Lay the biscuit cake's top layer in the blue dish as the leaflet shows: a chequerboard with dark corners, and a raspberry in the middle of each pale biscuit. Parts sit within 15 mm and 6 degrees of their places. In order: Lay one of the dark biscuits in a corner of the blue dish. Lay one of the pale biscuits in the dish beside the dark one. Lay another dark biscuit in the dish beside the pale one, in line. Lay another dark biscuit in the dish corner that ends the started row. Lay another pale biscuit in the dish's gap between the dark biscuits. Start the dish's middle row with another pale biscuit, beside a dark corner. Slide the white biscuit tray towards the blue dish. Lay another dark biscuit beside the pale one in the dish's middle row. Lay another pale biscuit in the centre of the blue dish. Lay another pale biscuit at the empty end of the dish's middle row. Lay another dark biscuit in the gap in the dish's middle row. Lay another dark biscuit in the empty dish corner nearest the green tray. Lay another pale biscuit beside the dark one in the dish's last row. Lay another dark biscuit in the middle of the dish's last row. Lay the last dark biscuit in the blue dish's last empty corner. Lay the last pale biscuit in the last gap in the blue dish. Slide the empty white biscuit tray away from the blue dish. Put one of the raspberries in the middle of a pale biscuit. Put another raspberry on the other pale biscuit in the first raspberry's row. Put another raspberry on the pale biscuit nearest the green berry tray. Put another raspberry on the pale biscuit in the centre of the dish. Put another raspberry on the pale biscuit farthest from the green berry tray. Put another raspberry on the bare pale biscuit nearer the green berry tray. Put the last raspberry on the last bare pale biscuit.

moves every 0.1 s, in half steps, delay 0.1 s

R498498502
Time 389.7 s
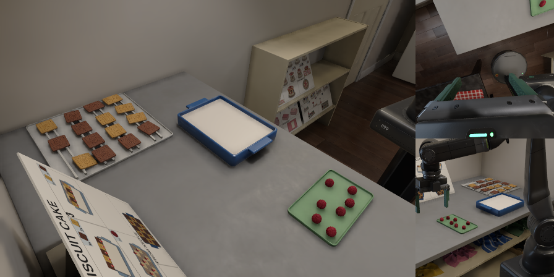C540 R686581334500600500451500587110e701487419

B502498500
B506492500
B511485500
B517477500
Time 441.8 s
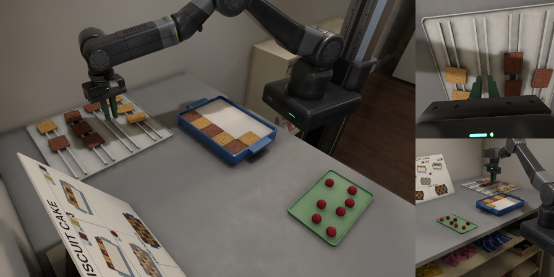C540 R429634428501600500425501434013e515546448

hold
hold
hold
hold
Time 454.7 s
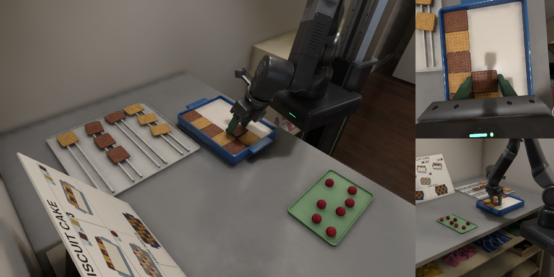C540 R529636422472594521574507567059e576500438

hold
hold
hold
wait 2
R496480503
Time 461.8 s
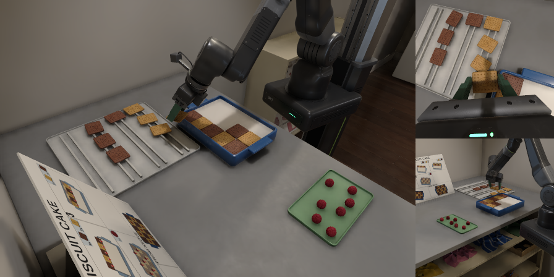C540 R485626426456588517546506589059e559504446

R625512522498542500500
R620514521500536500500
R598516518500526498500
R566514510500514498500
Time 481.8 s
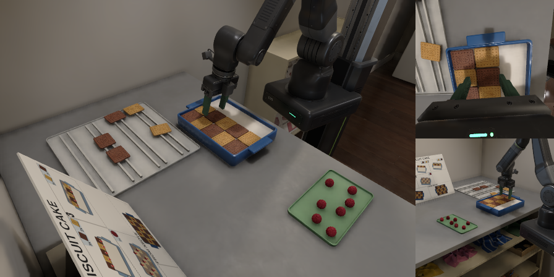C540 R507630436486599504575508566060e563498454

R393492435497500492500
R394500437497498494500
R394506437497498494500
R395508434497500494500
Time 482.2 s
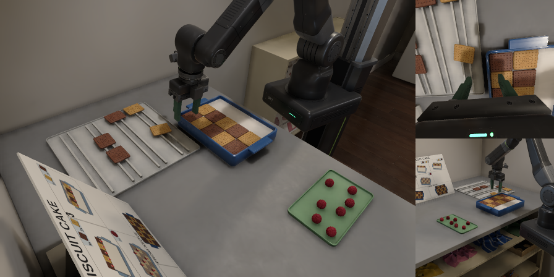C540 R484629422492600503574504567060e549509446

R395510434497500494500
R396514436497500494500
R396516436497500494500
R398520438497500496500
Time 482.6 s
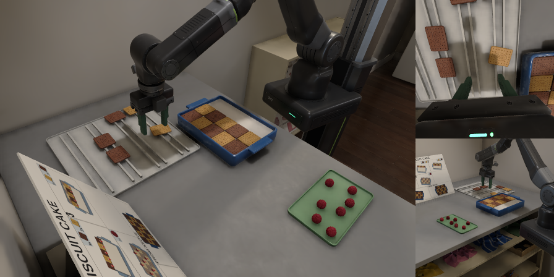C540 R461632408498600502575501566060e533528438

R405522443497500496500
R429518458
R456512474
R480504487
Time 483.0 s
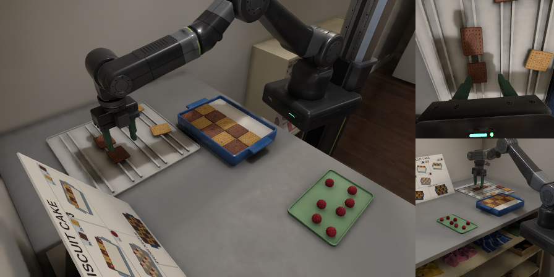C540 R443636397501600501575499567060e523548432

hold
hold
hold
R502514500
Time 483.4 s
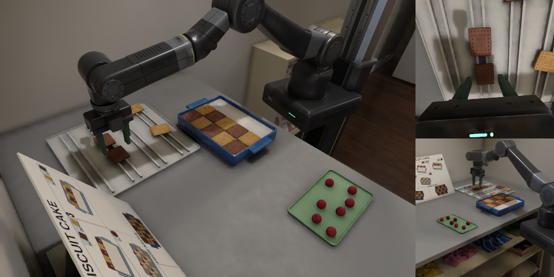C540 R442637396500600500575500567060e522549432

R502528500
R502528500
R502518500
R502510502
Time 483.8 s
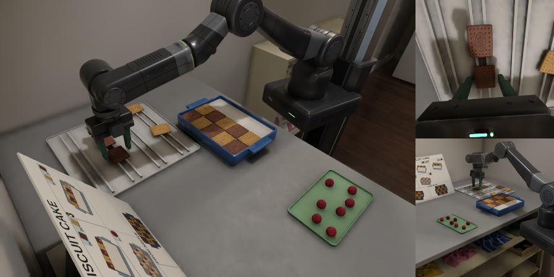C540 R442642396500600500575500567060e522551431

R502506502
hold
hold
R502498502498500500485
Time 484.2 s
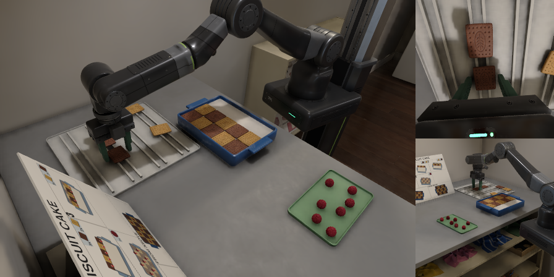C540 R442643396500600500575500567060e521552431

hold
hold
R500498500
hold
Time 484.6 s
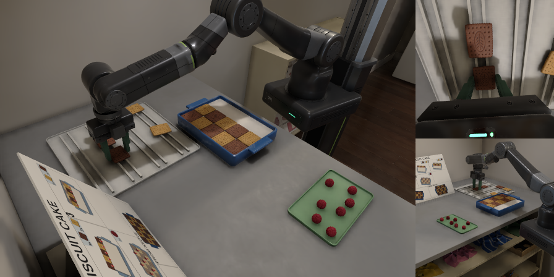C540 R442643396500600499575500567047e521552431

hold
R502498502500500500497
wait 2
R510480503500498500500
R523464507500492502500
R557452514498478502500
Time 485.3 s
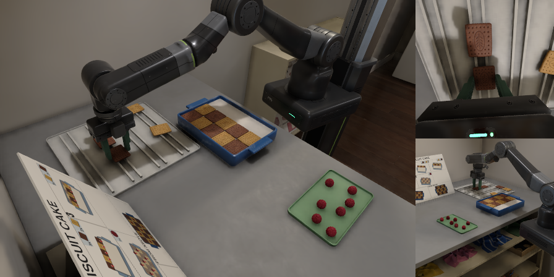C540 R443641396500600500574500568047e522550431

R590454521496462503500
R609458528495450505500
R617470529495444505500
R619478529494444503500
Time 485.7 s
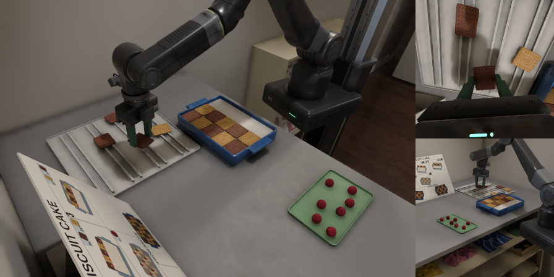C540 R465631401497600495545506589047e538523438

R621482529494444501500
R624486530494444501500
R624488530496444501500
R624492530496444499500
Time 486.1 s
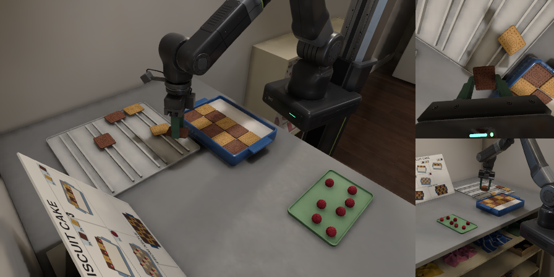C540 R488629407498600490510510599047e550510443

R623494528493444497500
R623496528493446497500
R624498530493448497500
R624502530495450497500
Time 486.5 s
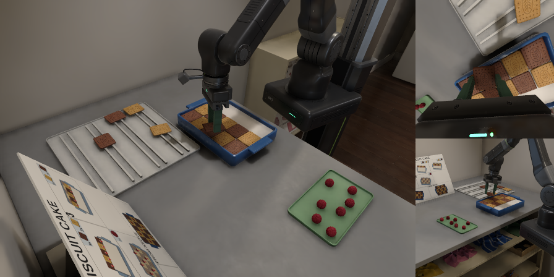C540 R518628414504599486465515593047e567498451

R624504530495452497500
R620510531495456497500
R611512528495464497500
R584512520497478496500
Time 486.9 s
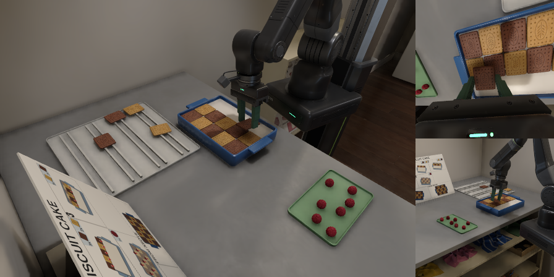C540 R543630420510598485438518576047e578493455

R553510515500490498500
R523506507
R507502503
R500500500500500498500
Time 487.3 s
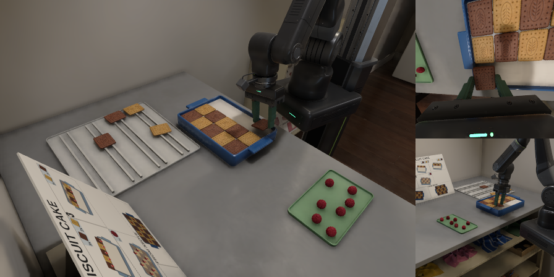C540 R550631422512598485435519573047e580492455

hold
hold
R502510502
R502522502
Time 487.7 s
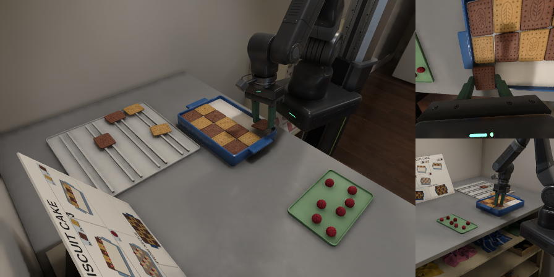C540 R550632422512598485435519573047e579492455

R502524500
R502518500
hold
hold
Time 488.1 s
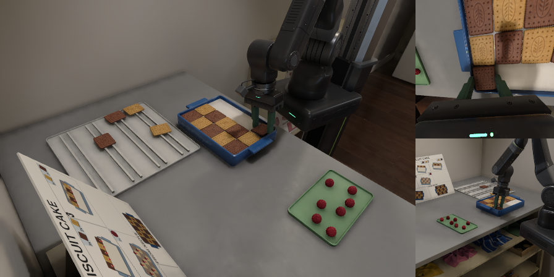C540 R550636422512598485435519573047e577494451

hold
R500500502500500500506
hold
hold
hold
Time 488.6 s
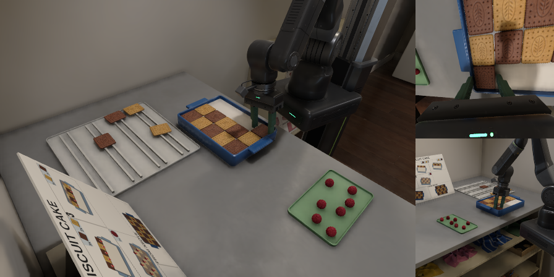C540 R550636422512598485435519573053e577494451

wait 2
R498480500
R486464502500500502507
R448462506503504504500
R408472507505510503500
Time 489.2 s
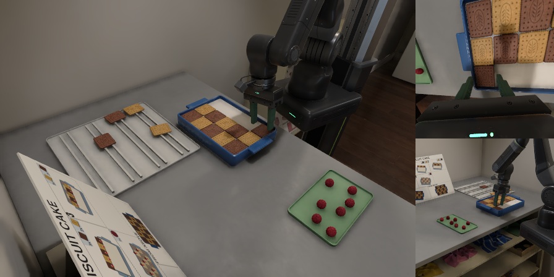C540 R546631422511598486435518574053e578492455

R384482509507512505500
R376490510509512505500
R376496510509514507500
R376502508509514507500
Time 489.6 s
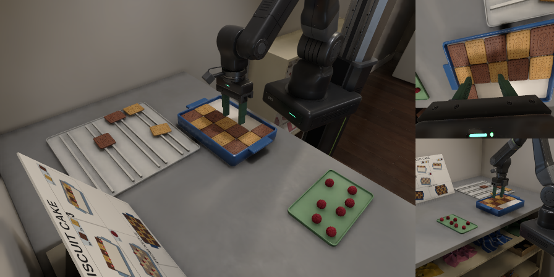C540 R520628424507599491442512581060e567496454

R376506508507512507500
R376508510507512505500
R378512512507512505500
R380516510507512505500
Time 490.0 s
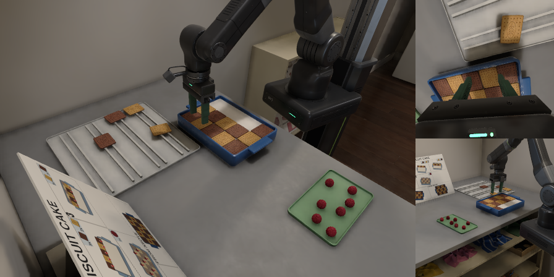C540 R493630426503600495450506586060e552505451

R384524509507510505500
R394528507507508505500
R422526505505506503500
R454520503
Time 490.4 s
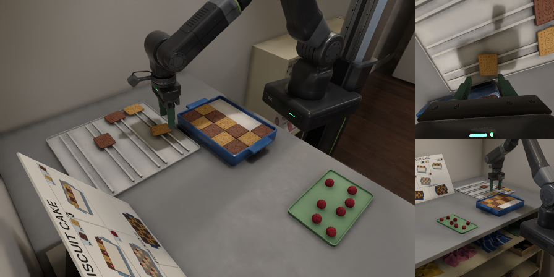C540 R471635427501600500455500590060e538516448

R480510501
hold
hold
hold
hold
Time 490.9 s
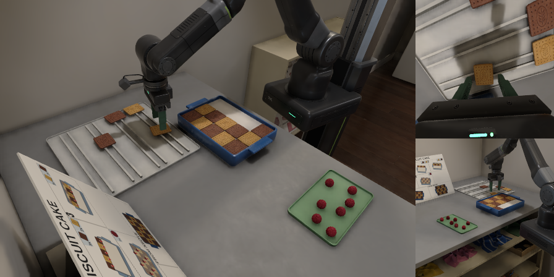C540 R468637427500600500456500590060e536519448

hold
hold
R504498499
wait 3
R502514500
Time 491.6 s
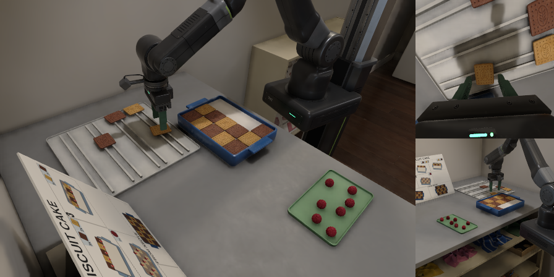C540 R468637427500600500456500590060e536518448

R502528500
R502530500
R502520500
R504510499
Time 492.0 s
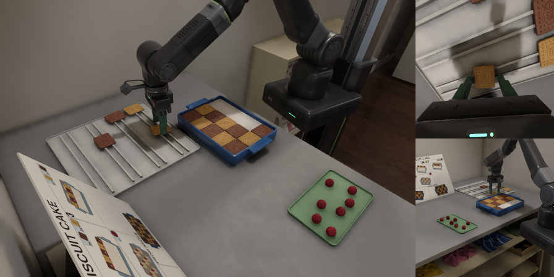C540 R468641427500600500456500590060e534521447

R502504500
hold
hold
R502498502500500502485
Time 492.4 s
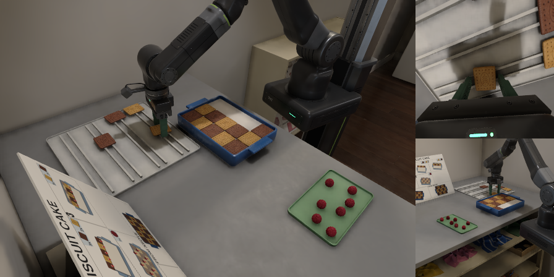C540 R468643427500600500456500590060e534522446

hold
hold
hold
hold
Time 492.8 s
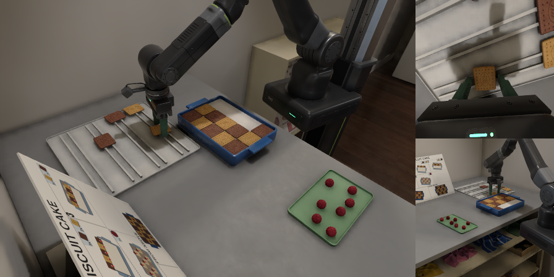C540 R469643427500600500456500590050e534521446

hold
hold
R500498502500500500497
hold
hold
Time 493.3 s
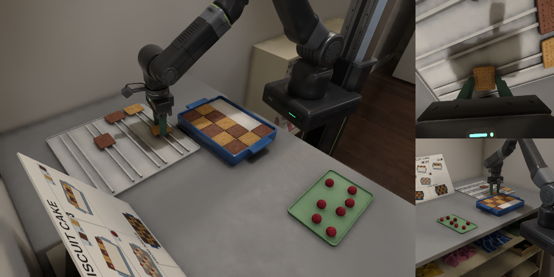C540 R468643427500600500456500590047e534521446

R502498500
R502496500
R506478501
R516458502498498500500
R549438503498494498500
R584432506498490498500
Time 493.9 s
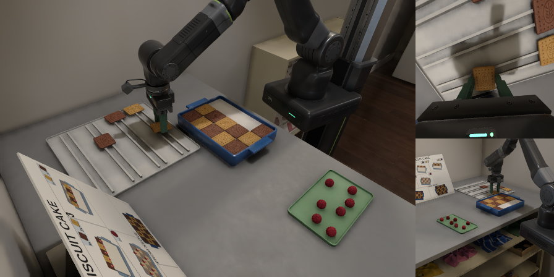C540 R471637427500600499455500589047e539515449

R614446507498488498500
R629468509498486498500
R633486509497484496500
R635496509495484497500
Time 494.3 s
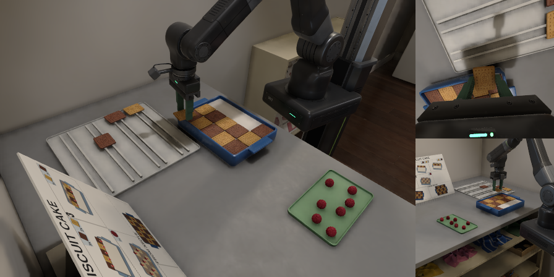C540 R495628428501600498446502584047e557501453

R637504508495486497500
R637508510497486496500
R631514509497486496500
R621518509497488496500
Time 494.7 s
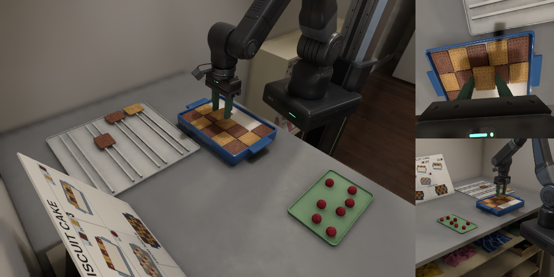C540 R524629430503600495437506578047e572494456

R592516507
R559510505500496498500
R527506502
R508502501
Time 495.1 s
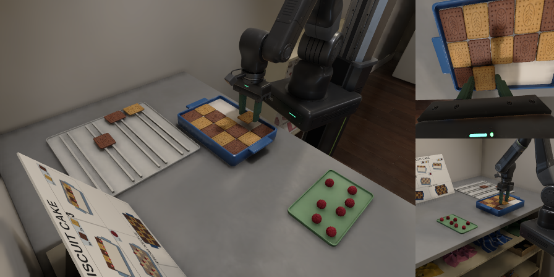C540 R541632432504600495433507574047e578492456

hold
hold
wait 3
R498500502
hold
